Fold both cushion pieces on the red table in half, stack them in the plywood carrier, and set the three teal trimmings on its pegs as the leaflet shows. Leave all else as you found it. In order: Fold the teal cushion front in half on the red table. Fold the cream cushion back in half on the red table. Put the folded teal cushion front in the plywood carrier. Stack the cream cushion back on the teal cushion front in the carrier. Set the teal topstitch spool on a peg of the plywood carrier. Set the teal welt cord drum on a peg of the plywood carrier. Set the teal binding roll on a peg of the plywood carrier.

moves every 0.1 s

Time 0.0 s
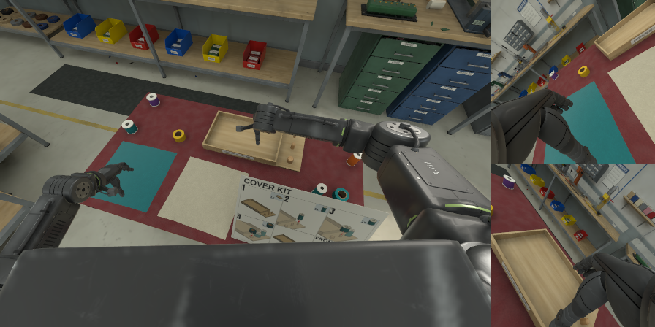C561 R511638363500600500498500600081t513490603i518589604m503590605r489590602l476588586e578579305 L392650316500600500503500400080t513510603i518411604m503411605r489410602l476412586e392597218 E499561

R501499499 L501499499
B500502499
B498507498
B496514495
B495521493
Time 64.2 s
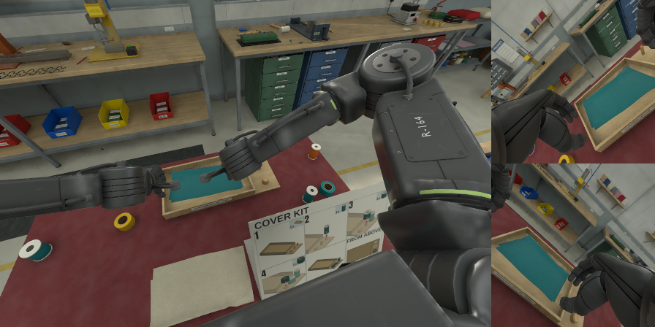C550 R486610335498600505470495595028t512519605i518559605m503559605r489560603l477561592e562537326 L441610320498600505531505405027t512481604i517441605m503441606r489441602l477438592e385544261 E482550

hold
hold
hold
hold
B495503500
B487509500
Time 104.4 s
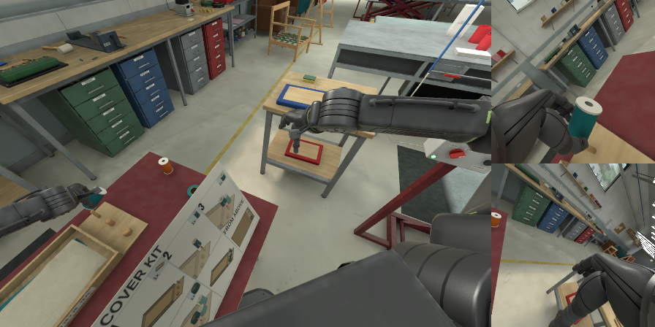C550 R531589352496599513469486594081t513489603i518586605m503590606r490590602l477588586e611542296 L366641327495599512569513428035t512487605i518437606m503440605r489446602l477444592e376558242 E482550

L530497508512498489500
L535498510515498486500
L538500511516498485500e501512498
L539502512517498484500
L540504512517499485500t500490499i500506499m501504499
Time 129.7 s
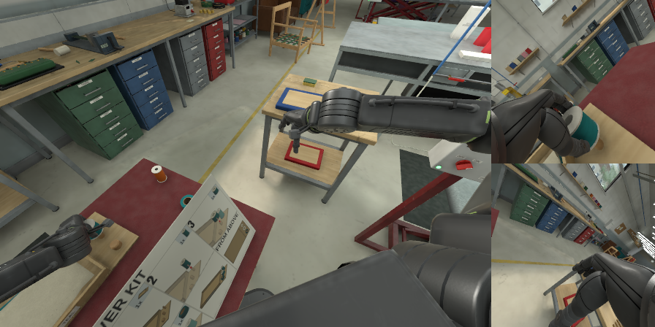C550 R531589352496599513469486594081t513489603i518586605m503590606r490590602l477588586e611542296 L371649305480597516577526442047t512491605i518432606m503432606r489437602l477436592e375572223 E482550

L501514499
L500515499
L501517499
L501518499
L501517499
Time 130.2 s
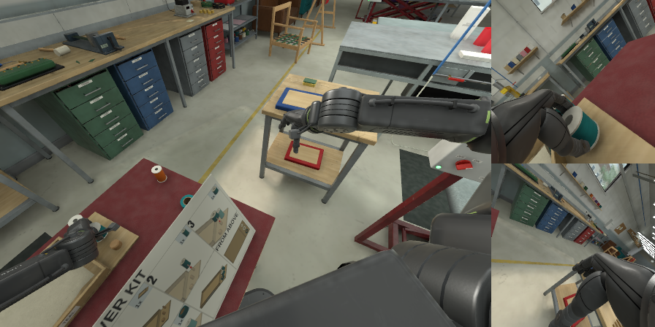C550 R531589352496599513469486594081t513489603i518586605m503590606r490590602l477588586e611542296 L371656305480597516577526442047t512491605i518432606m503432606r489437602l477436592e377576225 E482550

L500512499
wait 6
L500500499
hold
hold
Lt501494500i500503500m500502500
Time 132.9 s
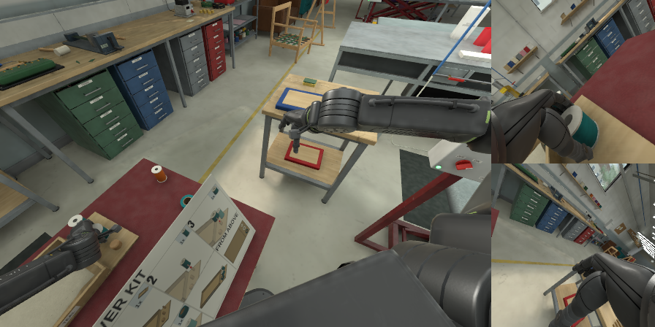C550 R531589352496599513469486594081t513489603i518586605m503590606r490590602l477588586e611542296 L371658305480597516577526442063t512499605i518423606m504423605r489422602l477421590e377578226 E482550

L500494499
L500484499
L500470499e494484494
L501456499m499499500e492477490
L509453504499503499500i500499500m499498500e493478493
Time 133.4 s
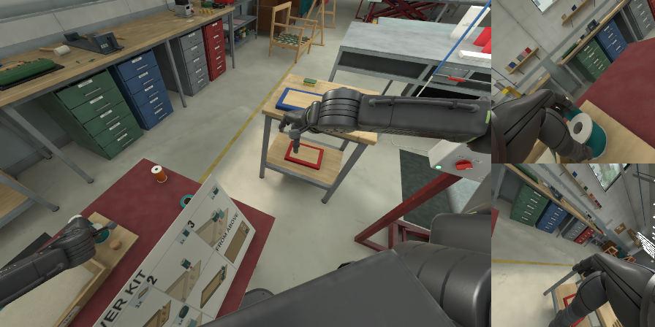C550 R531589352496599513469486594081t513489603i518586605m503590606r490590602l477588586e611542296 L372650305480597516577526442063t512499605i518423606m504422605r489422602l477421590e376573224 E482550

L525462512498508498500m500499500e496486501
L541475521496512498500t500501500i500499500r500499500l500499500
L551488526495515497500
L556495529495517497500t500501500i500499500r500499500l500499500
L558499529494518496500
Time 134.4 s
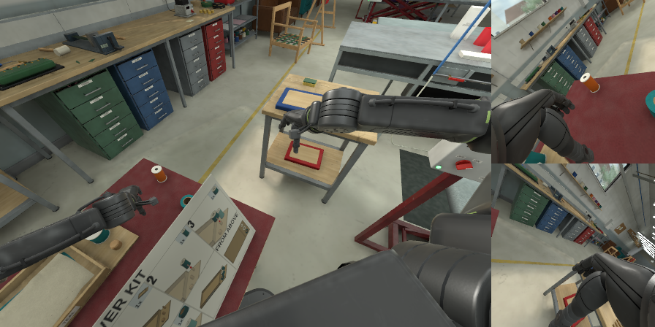C550 R531589352496599514469486594081t513489603i518586605m503590606r490590602l477588586e611542296 L412640326494599508547510413069t512502605i518420606m504420605r489420602l477419589e381576245 E482550

L558500529494518496500
L556500528495517497500t500501500i500499500m500499500r500499500
L551500525495515497500
L540500519497512497500
L527499513498508498500e514499520
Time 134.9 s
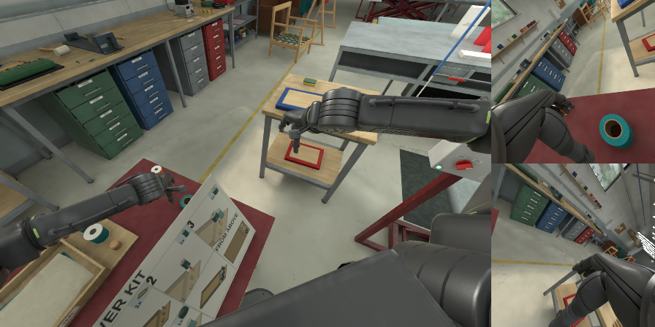C550 R531589351496599513469486594081t513489603i518586605m503590606r490590602l477588586e611542296 L435641337499600501526501403072t512503605i518418606m504419605r489419602l477419589e390578260 E482550

L514499506
L506499502
hold
hold
hold
L503508497
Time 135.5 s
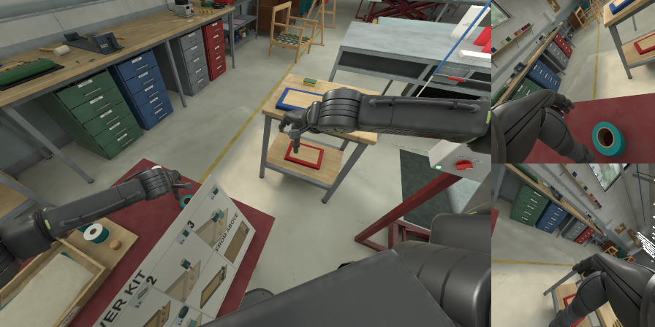C550 R531589351496599513469486594081t513489603i518586605m503590606r490590602l477588586e611542296 L439641339500600500522500403072t512503605i518418606m504419605r489419602l477419589e392578263 E482550

L506518496
L510530494
L512537493
L511539493
L508537495500501500500
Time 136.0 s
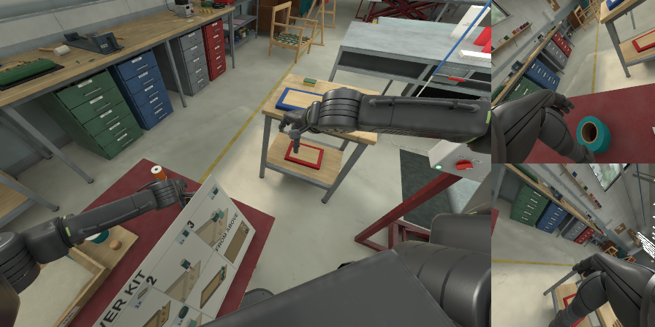C550 R531589351496599513469486594081t513489603i518586605m503590606r490590602l477588586e611542296 L442653337500600500522500403072t512503605i518418606m504419605r489419602l477419589e396585263 E482550

L503531497e511513502
L501525498
L500516498
hold
L500502499
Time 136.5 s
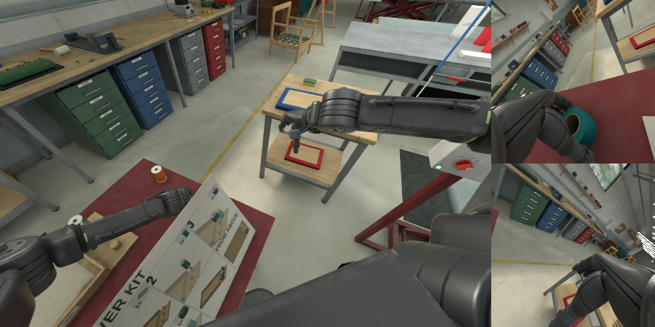C550 R531589351496599513469486594081t513489603i518586605m503590606r490590602l477588586e611542296 L443663337500600500522500402072t512503605i518418606m504419605r489419602l477419589e400589263 E482550

hold
hold
Lt500498500i500502500m500503500r500502500l500503501
Lt500492500i500507500m500509500r500508500l500508502
Lt500489500i500511500m500512500r500512500l500511502
Lt500489500i500510500m500510500r500511500l499505501
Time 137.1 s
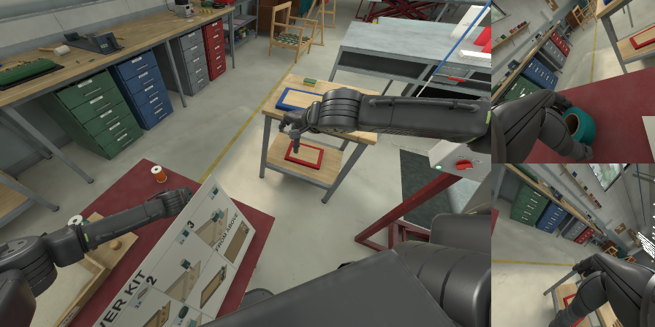C550 R531589351496599513469486594081t513489603i518586605m503590606r490590602l477588586e611542296 L443663337500600500522500402058t512497605i518425606m504426605r489426602l477427592e400589263 E482550

Lt500497500i500503500m500505500r500505500l499502499
Lt500502500m500499500r500502500l500500499
Lt500496500i500501500m500501500r500502500l500502500
Lt500490500i499504500m500502500
Lt501487499i499506499m500504499
hold
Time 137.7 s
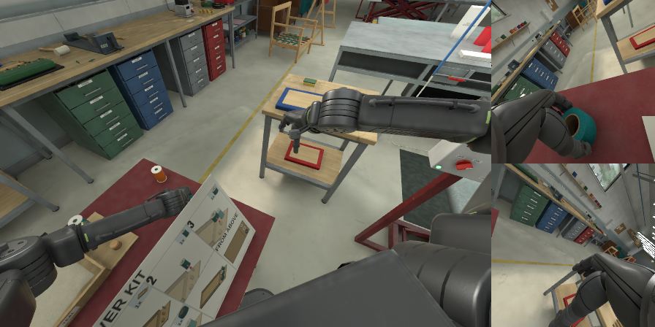C550 R531589351496599513469486594081t513489603i518586605m503590606r490590602l477588586e611542296 L443663337500600500522500402052t513493605i517429606m503428605r489433602l477431592e400589263 E482550

Lt500489499i500507499m500506499r500502500l500502500
hold
Li500507500
Lt500488499
hold
L499493499
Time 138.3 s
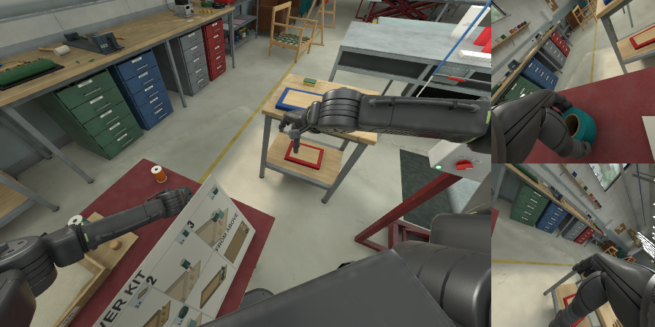C550 R531589351496599513469486594081t513489603i518586605m503590606r490590602l477588586e611542296 L443663337500600500522500402051t513493604i518429605m503429605r489434602l477433592e400589263 E482550

L499482499
L498468500
L494456502
L488449504e483472501
L482445506500499500500
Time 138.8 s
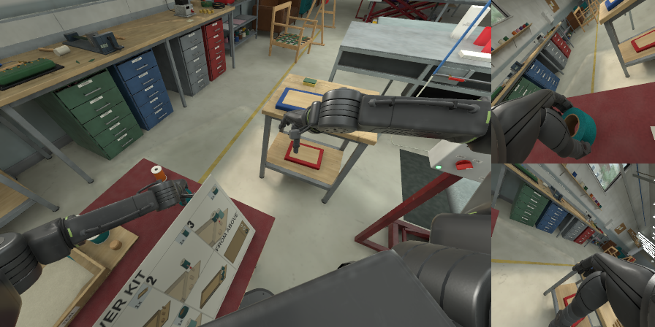C550 R531589351496599513469486594081t513489603i518586605m503590606r490590602l477588586e611542296 L442650338500600500522500402051t513493604i518429605m503429605r489434602l477433592e395583263 E482550

L474447500500496500500t499488500
L466452487500491500500
L460459474500487500500
L457464465500484500500e472478467
L455470459500482500500
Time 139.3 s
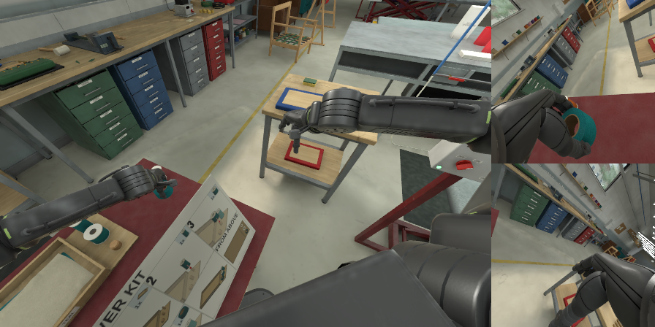C550 R531589351496599513469486594081t513489603i518586605m503590606r490590602l477588586e611542295 L428630332500600501534501406051t512493605i518429605m503429605r489434602l477433592e385572255 E482550

L453477456499480500500
L452487455499479500500
L451498454499479500500
L451510454499480500500
L452519456500480500500
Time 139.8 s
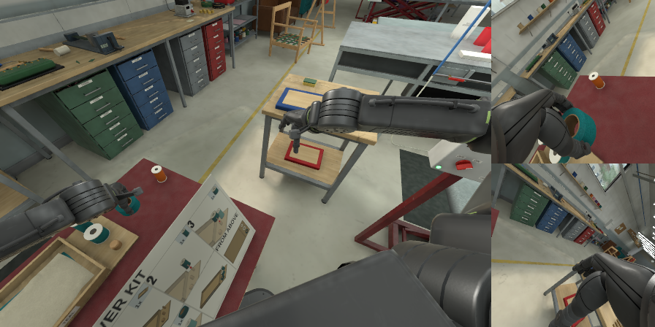C550 R531589352496599513469486594081t513489603i518586605m503590606r490590602l477588586e611542296 L408626314500600500560500420051t512493605i518429605m503429605r489434602l477433592e376567235 E482550

L455526458500481500500
L458529460500482500500e495495467
L464526465499485500500
L473520474499488501500
L484513483
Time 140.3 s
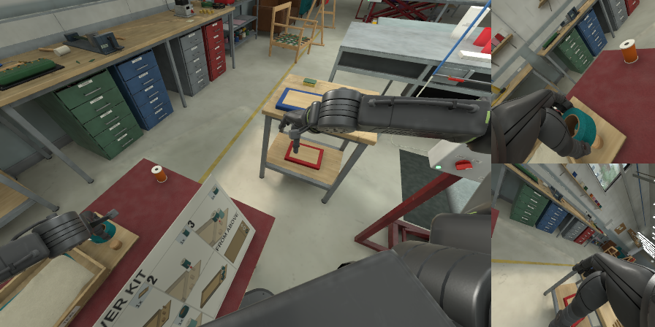C550 R531589352496599513469486594081t513489603i518586605m503590606r490590602l477588586e611542296 L391637299501600500577500437051t512493605i518429605m503429605r489434602l477433592e374566222 E482550

L492506492500496501500
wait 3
L501499499
hold
hold
L501499499
hold
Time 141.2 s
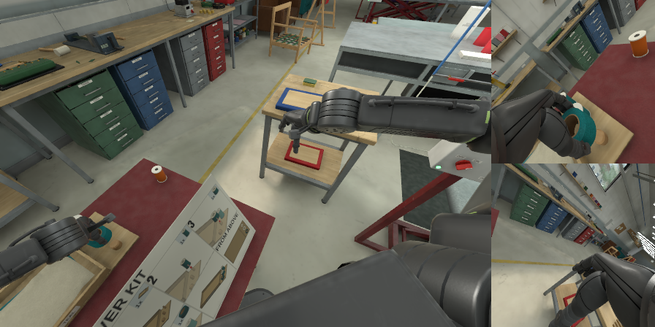C550 R531589352496599513469486594081t513489603i518586605m503590606r490590602l477588586e611542296 L390638297500600500580500439051t512493605i518429605m503429605r489434602l477433592e374566221 E482550

L501499499
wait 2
L500509499500500499500
L500519500
L500529501
L500535501499500499500
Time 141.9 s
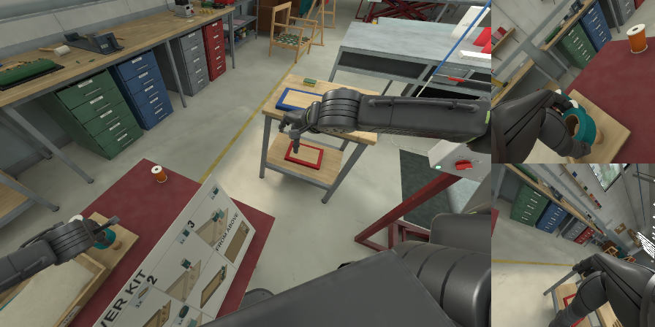C550 R531589352496599513469486594081t513489603i518586605m503590606r490590602l477588586e611542296 L389645297501600500580499440051t512493605i518429605m503429605r489434602l477433592e374568222 E482550

L499533500
L500527499
L500520499
L501515499
L500513499
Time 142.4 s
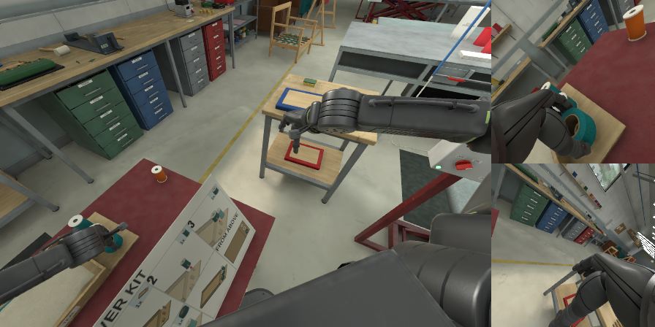C550 R531589352496599513469486594081t513489603i518586605m503590606r490590602l477588586e611542296 L389655297501600499580498439051t512493605i518429605m503429605r489434602l477433592e376573225 E482550

L501513499
L500514499
L500514499
L500510499
L500506499
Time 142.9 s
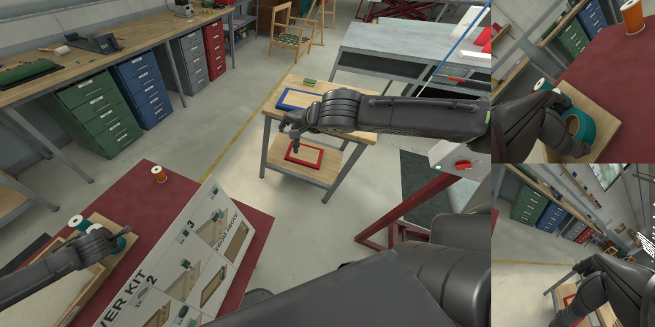C550 R531589352496599514469486594081t513489603i518586605m503590606r490590602l477588586e611542296 L389660297501600499580499439051t512493605i518429605m503429605r489434602l477433592e376576226 E482550

hold
Lt501488499m500504500r500502499
hold
hold
L500499499500500500500
hold
